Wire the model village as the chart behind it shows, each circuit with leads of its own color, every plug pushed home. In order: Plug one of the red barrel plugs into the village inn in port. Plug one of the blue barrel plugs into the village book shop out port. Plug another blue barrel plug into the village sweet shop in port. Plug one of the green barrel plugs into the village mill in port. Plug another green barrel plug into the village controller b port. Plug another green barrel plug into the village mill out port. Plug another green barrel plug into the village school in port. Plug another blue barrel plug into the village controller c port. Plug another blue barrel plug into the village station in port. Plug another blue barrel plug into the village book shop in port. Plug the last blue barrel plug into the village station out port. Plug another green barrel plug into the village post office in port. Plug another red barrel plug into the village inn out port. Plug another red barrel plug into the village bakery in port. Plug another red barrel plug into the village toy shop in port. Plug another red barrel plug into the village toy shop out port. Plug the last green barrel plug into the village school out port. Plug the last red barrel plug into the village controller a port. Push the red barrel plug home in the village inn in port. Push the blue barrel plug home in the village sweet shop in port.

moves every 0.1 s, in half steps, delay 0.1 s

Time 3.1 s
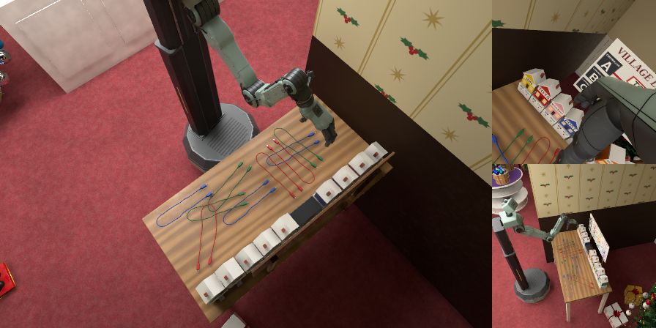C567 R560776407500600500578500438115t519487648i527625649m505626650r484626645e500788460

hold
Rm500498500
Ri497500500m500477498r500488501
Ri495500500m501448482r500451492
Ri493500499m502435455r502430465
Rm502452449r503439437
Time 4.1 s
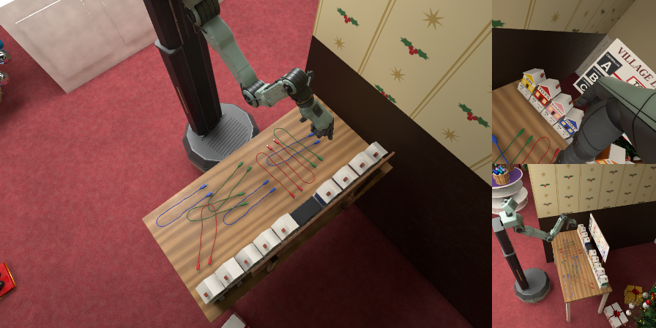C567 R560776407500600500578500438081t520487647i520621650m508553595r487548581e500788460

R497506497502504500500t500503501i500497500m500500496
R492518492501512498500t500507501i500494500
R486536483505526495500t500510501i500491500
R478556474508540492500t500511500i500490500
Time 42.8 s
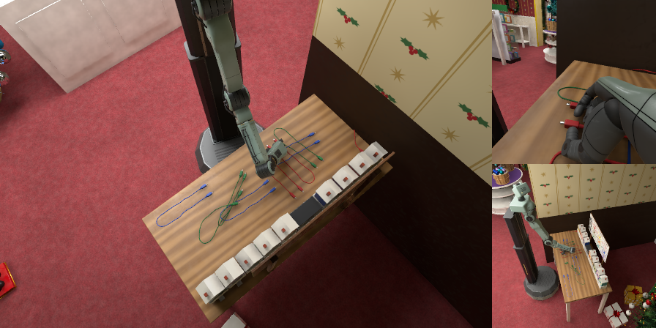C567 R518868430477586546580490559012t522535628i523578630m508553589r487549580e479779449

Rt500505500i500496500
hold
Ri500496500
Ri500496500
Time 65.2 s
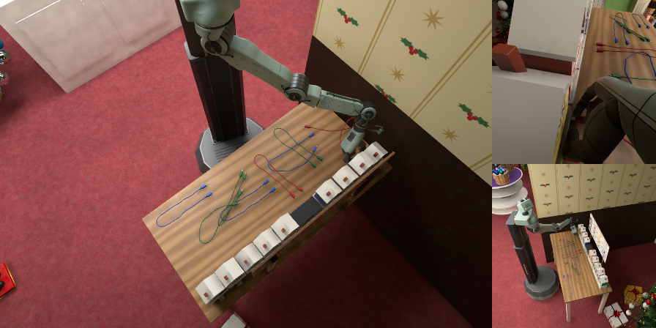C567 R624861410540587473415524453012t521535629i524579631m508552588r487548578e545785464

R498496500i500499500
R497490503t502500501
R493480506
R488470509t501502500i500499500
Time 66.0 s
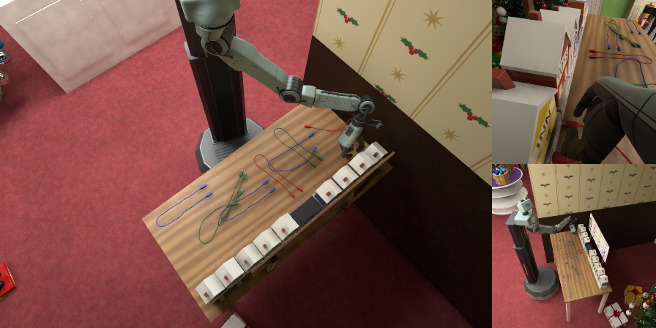C567 R619854414537588470414520454011t523535629i524577631m508553590r487548580e539792467

R464518537482510521500
R473516527488508517500
R483510516492506510500
R502502500500500500500
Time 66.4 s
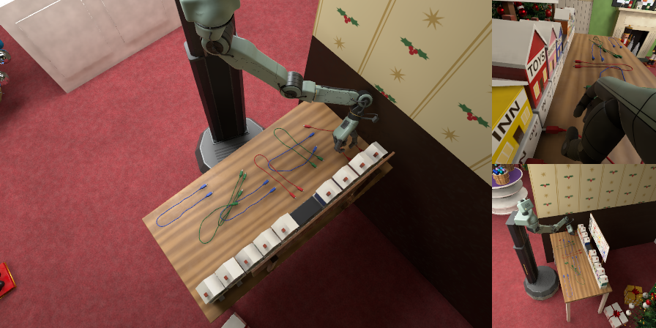C567 R612856420525588459410506457011t523535629i524577631m508553590r487548580e540792472

hold
hold
hold
hold
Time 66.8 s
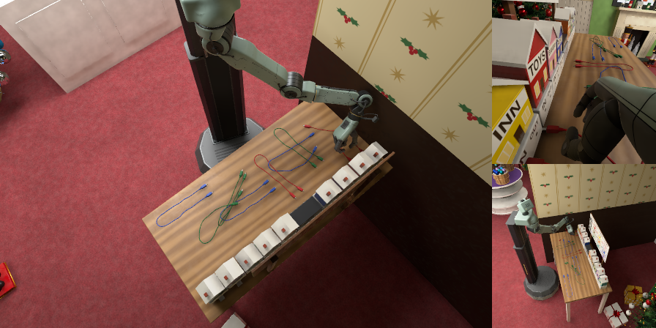C567 R612856420525588459410506457011t523535629i524577631m508553590r487548580e540792472

R503506493500494500500t499499500i499501500
R505514485499488502500
R508524473497478505500i500501500
R513532466497470505500
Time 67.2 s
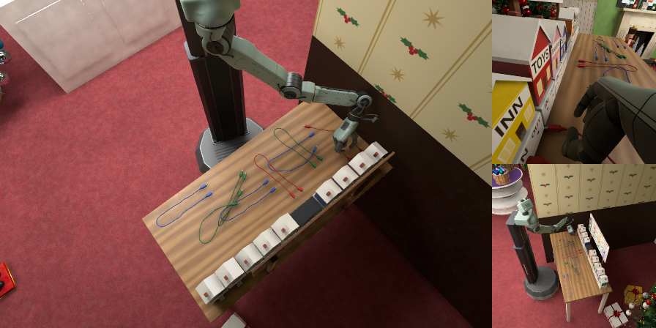C567 R613858419526588460412504453012t522534629i523578631m508553590r487548580e540793472

R513536466497472503500
R511534469496476501500
R509530479496484501500
R506526490498492500500
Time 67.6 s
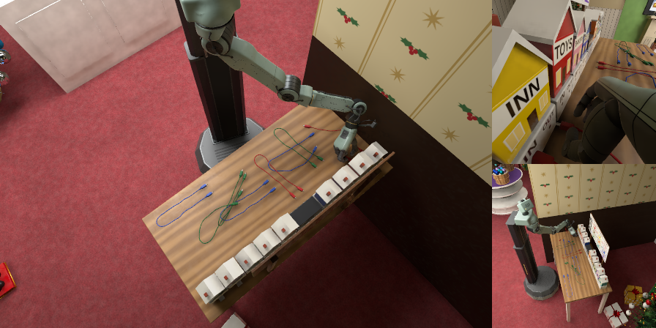C567 R616866411531588464424500435013t522534629i524578631m508553590r487548580e538795469

R503516495
R501510498
hold
hold
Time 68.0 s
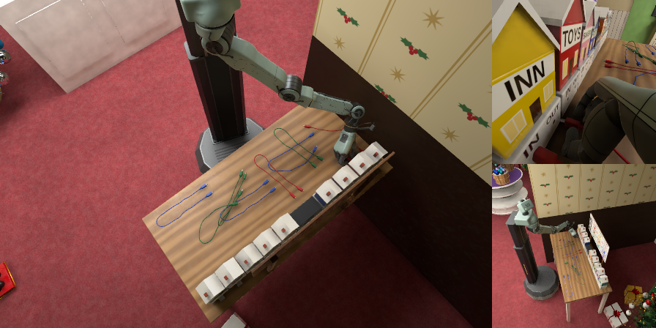C567 R617869410532588464425500433012t522534629i524578631m508553590r487548580e539793469

hold
R500504498
R500506498
Rt501499500
R498506499
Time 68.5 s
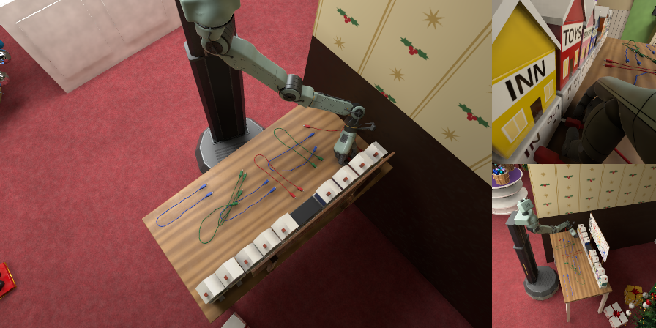C567 R617869410533587464425500433012t522535628i524578631m508553590r487548580e540793469

hold
Ri499501500
Rt500501501i500499500
Rt499504501i500496501
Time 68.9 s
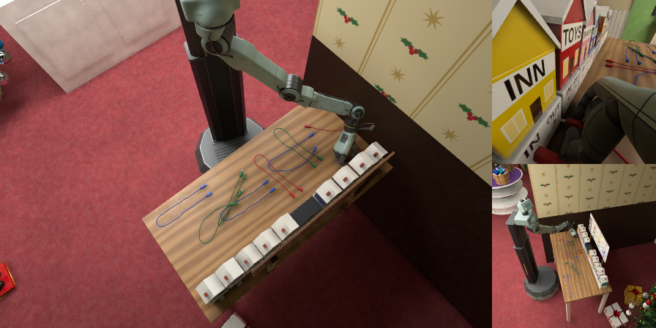C567 R617870410533587464425500433012t523534628i524578630m508553590r487548580e539793469

hold
Rt499504500i500495500
Ri500495500
R498506499i501495500
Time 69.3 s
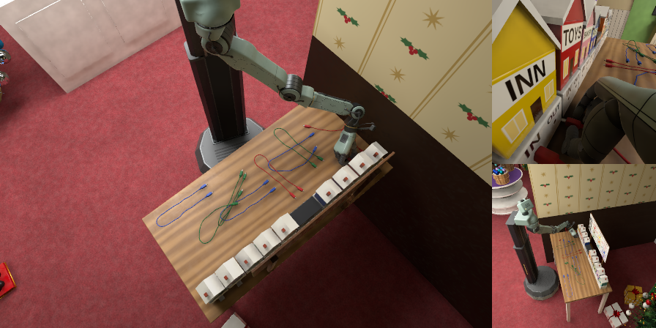C567 R617869410533587464425500433007t523537629i524574631m508553590r487548580e540793469

Rt499502500i500495500
Rt499502500i500495500
Rt499499500i500499500
Rt500505498i501494497m500500498r500500499
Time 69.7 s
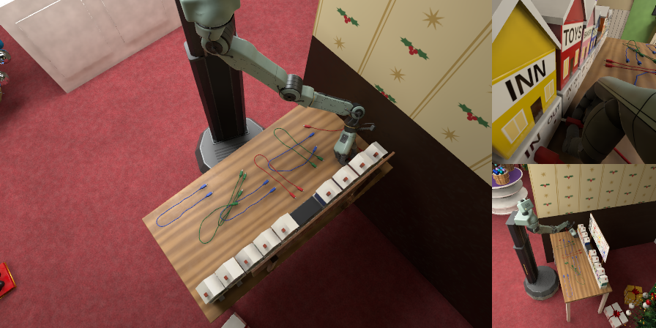C567 R617869410533587464425500433003t523539628i524569631m508553590r487548580e540792469

Rt501512495i502489493m500499496r500500496
Rt501517492i503485490
Ri503487492m500500496r500500496
R494498501t502517492i503485492m500500496r500500497
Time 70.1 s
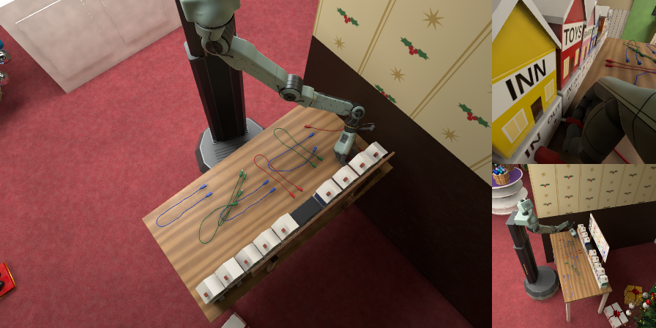C567 R617870410533587464425500433001t523540628i526567629m508552586r487548576e540792469

R491492506m500500496r500500497
R489480513m500500496r500501497
R486468520t501513494i502489494m500500496r500501497
R483464525502500500500t501510495i502491496m500500496r500501497
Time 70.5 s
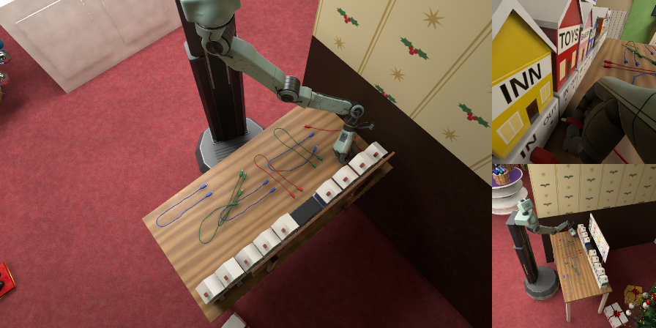C567 R616867411532588464425500433000t523540628i525566630m508552582r487549573e536797470

R484462526505504497500t501512494i502490495m500500496r500501497
R488466529512508489500t501514493i502488493m500501497r500501497
R495474530520514481500t502516492i503487492r500501498
R500484527527520473500t502517491i503485491m500501499r500502498
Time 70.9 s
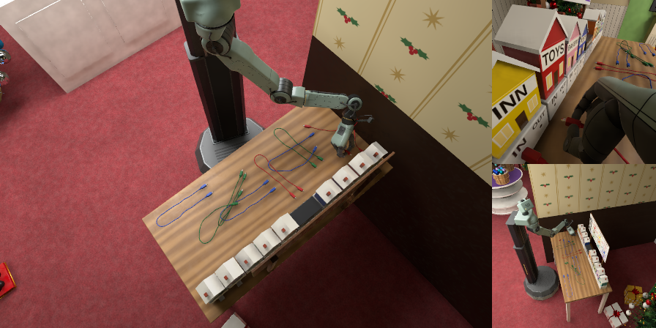C567 R612859417535588467424506436001t522540628i525566630m508553577r487550569e529803473

R507496523530522470500
R513506511527518475500
R516516498518512481500
R518522488510506489500
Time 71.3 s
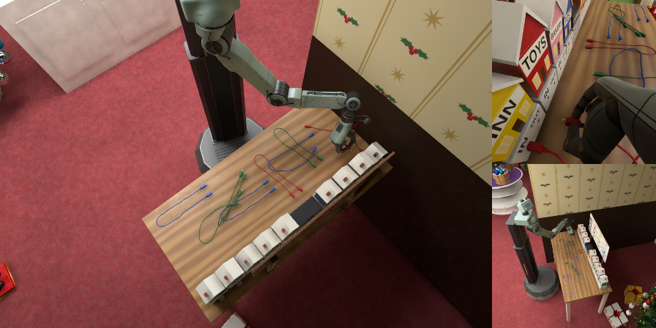C567 R614858423548585478419534451001t522540628i526566630m508554576r487552567e526806471

R518522481
R514516482501500498500
R508510490
Rt502516492i501487492
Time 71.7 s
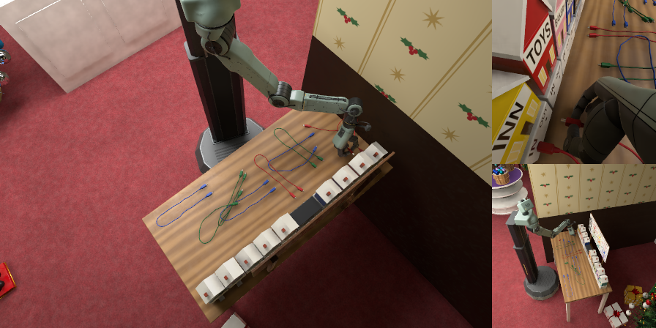C567 R618863419552583481420540455001t522540628i526566630m508554576r487552567e528803468

R500500500t502512494i501491495m500501499
Rt502508496i498494497
hold
hold
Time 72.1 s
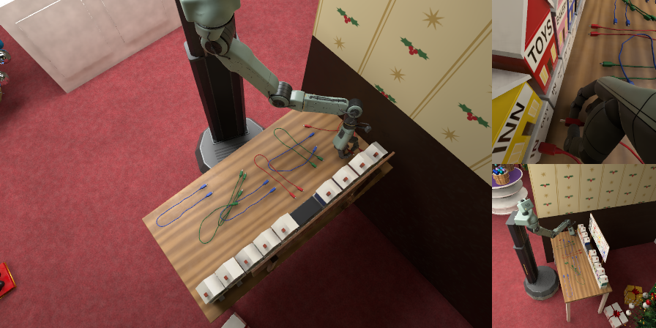C567 R619863419553583481420540455001t522540628i528566630m508554575r487552567e528803468

hold
hold
hold
hold
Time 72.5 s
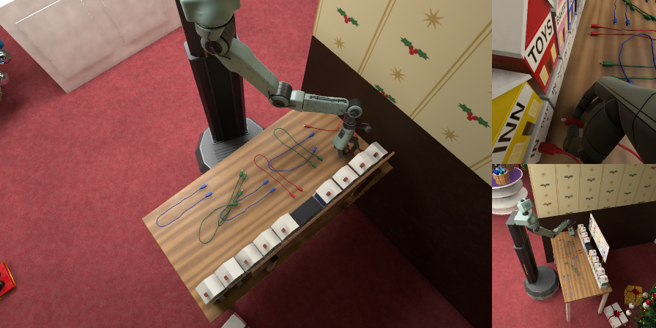C567 R619863419553583481420540455002t523540628i525567630m508555575r487552567e528803468

hold
hold
R499494502
R495484505
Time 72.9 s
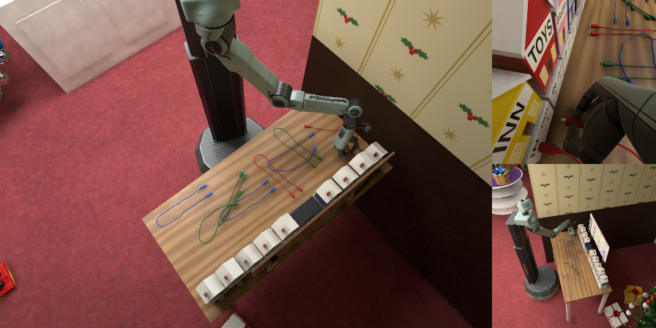C567 R619863419553583481420540455002t523540628i525567630m508555575r487552567e528803468

R490472511
R484462518
R470458528t502509496m500499501
R454456533t502511495i501492496
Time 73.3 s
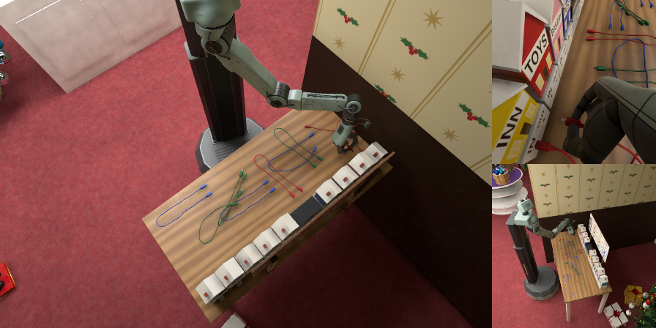C567 R616856422553583481420540455002t523540628i525567630m508555575r487552567e526805469

R441462539t502513494i501490495
R434468542t502514493i502489494
R446478533t503516492i503487493
R466488520t503518491i503486492
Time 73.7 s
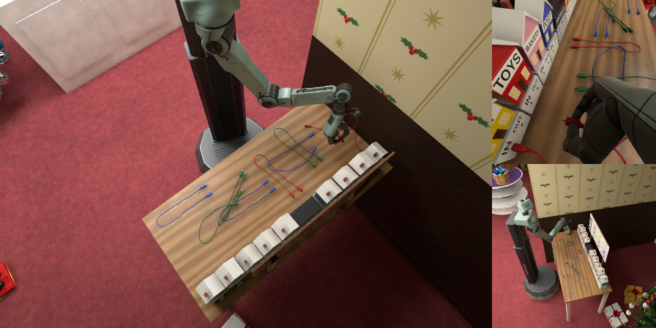C567 R603848431553583481420541455001t523540628i525567630m508554576r487552567e516813474

R484496510t503517491i502485491
hold
R500500500t503513494i502489495m500501499
R500500500500500502500t502510496i502492497
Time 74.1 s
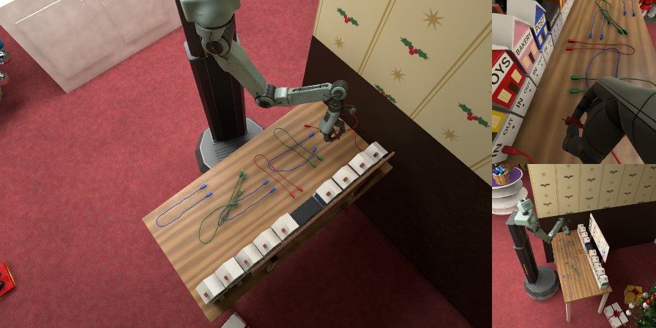C567 R600847433553583481420540455001t524540628i525567630m508554576r487552567e512815475

R500500500t501509496i501493497
Ri500492497
hold
hold
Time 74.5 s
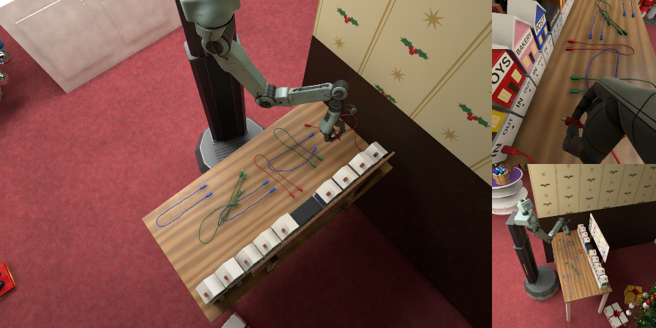C567 R600847433552583481420540455002t523540629i524567631m508555575r487552567e512815475

Re496492501
R500502500e494482501
Re492476502
Re492474502
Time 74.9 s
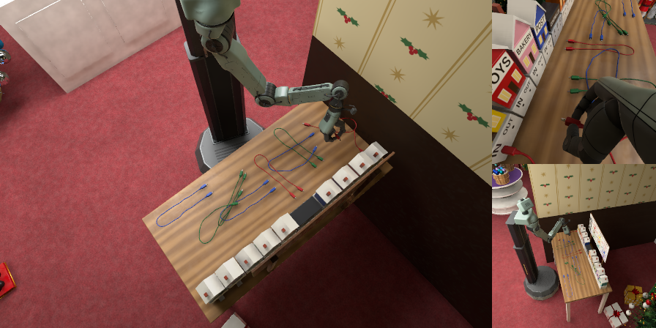C567 R600847433552583481420540455002t523540629i524567631m508555575r487552567e512813475

Re490470502
Re490466502
Re492464502
Re492466502
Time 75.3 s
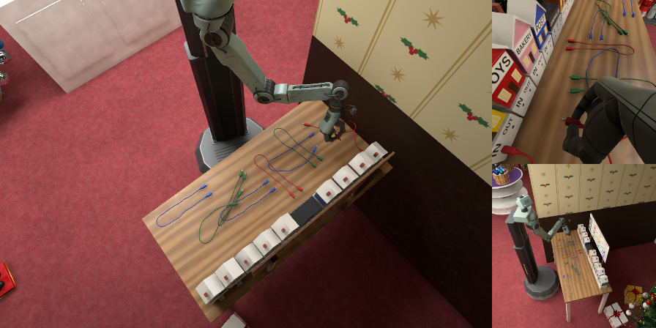C567 R600847433552583481420540455002t523540629i524567631m508555575r487552567e510806475

Re492466502
R498498500e494468501
Re496472501
Rm500499501e496478501
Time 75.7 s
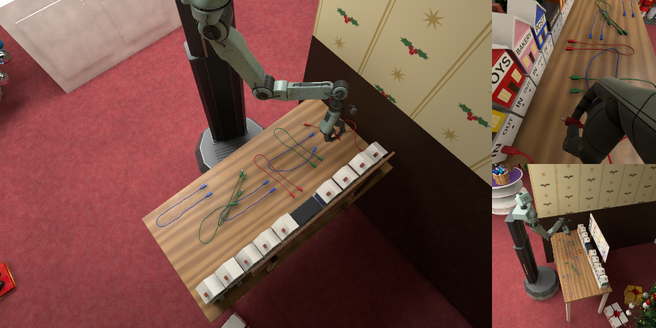C567 R600847433552583481420540455002t523540629i524567631m508555575r487552567e509798475

R500498500
Re498492500
hold
hold
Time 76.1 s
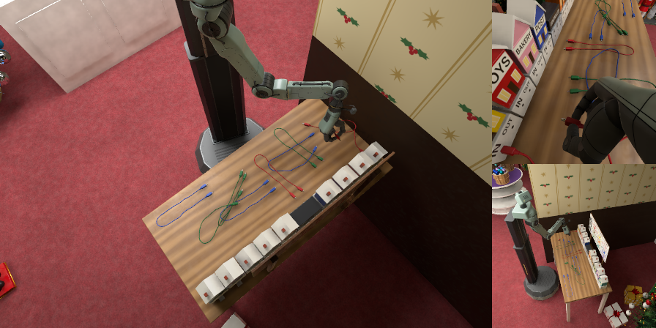C567 R600847433552583481420540455001t523540629i524567631m508554576r487552567e509795476

hold
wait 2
R501498496 B499500500
R501498494 B498500500
R500500492 B497500501
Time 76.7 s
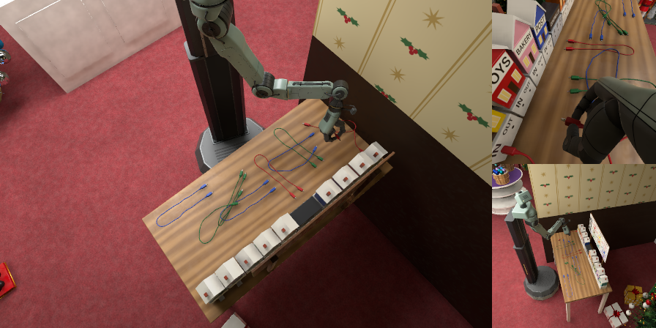C567 R600847433552583481420540455001t523540629i524567631m508554576r487552567e509795476

R502500491 B495500502
R504498491 B494500502
R503498487 B493500502
R502500483500502500500 B492500503
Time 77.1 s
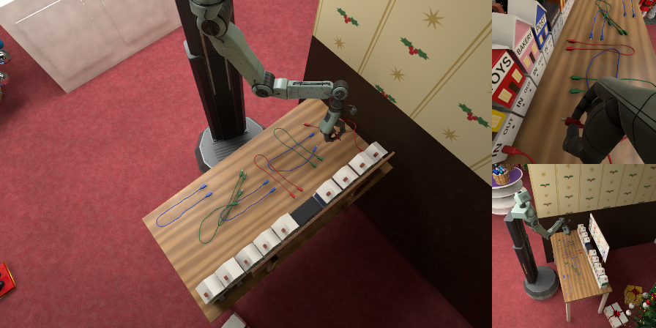C567 R600847433552583481420540455001t523540629i524567631m508554576r487552567e509794477

R504500481 B491500503
R503500479 B491500503
R504500474 B490500503
R506498472 B488500504
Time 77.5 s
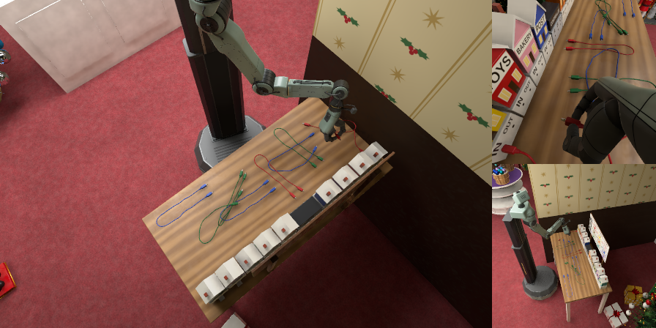C567 R600847433552583481420540455001t523540629i524567631m508554576r487552567e509793479

R506498472500502500500 B487500504
R504500472 B487500504
R503500469 B486500504
R506498464500502498500 B485500504
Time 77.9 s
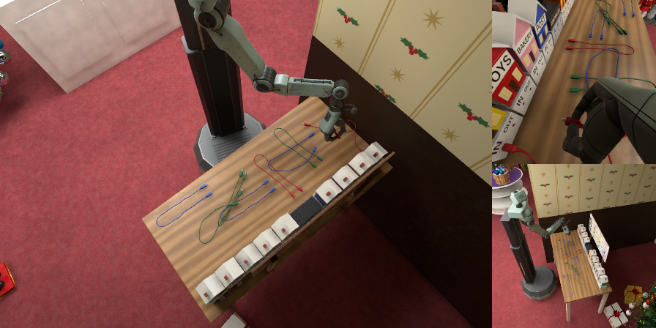C567 R600847434552583481420540455001t523540629i524567631m508554576r487552567e510792482

R506498464 B485500505
R504500464500502500500 B485500505
R505500462 B484500504
R505498460498502500500 B484500504
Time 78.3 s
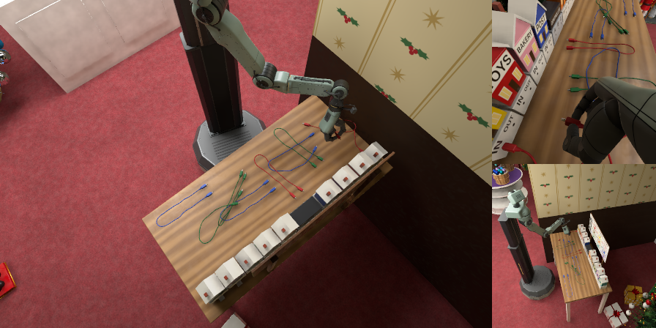C567 R600847434553583482420540455001t523540629i524567631m508554576r487552567e511790486

R505498460 B484500505
R507498461500502500500i502492496 B483500505
R505500460 B483500505
R505500460500502500500 B483500505
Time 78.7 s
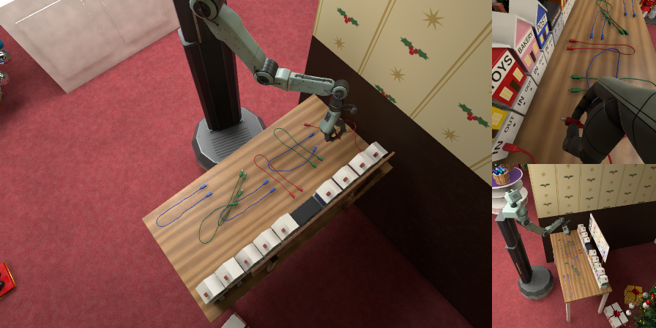C567 R600847433552583481420540455001t523540629i524567631m508554576r487552567e512787489

R505498460i501492496 B483500504
R505498460500502500500 B484500504
R505498460 B484500504
R505500462500502500500t501510495i501491496 B484500504
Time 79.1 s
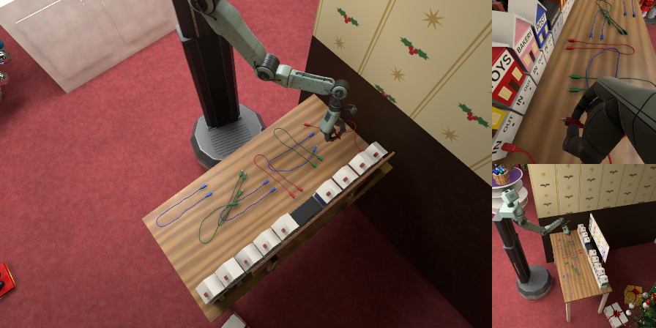C567 R600847433552583481420540455001t523540629i525567631m508554576r487552567e513784492

R504500464i501492496 B485500504
R504498464500502500500 B485500504
R504498466 B486500504
R504498466498502500500i502491496 B486500504
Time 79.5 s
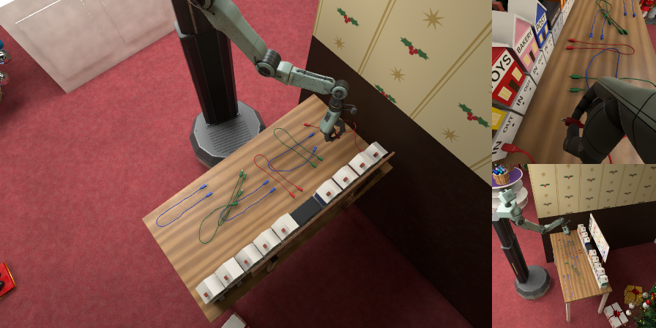C567 R600847433552583482420540455001t523540629i525567631m508554576r487552567e515780495

R503500469i502492496 B487500503
R503500470500502500500i502491496 B488500503
R501500471 B489500503
R504498472500502500500 B490500503
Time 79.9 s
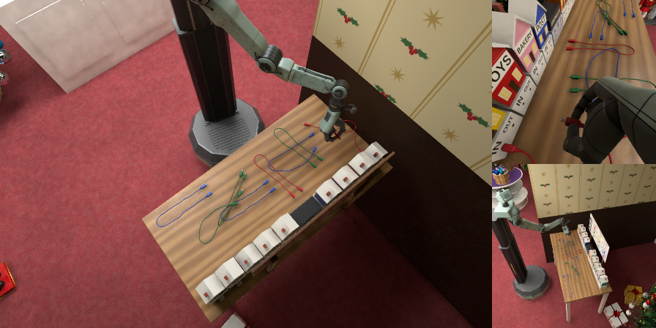C567 R600847434552583481420540455001t523540629i525567631m508554576r487552567e516775497

R503500477500502500500i501492496 B491500502
R503498479 B491500502
R500500482500502500500 B492500502
R500498484 B494500502
